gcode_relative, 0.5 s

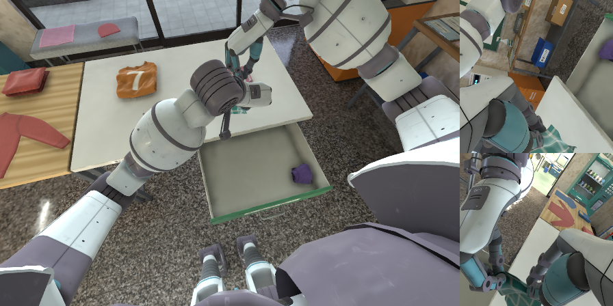R 568 -181 1105, 1 0 -100, 0 100 0, 0, tips 24 50 153, 32 66 156, 6 59 153. L 491 -178 1056, 59 -1 -81, 1 100 0, 0, tips 19 -48 153, 30 -61 154, 5 -61 155. Base. Head -15 64. Camera 108 -16 1512, 42 -11 -90, -26 -97 0

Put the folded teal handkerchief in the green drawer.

T1 G91 G1 X-37.4 Y-13.3 Z-6.6
T2 G91 G1 X-46.8 Y-16.4 Z22.9 A-0.2 B13.4 C-0.2 S0.2
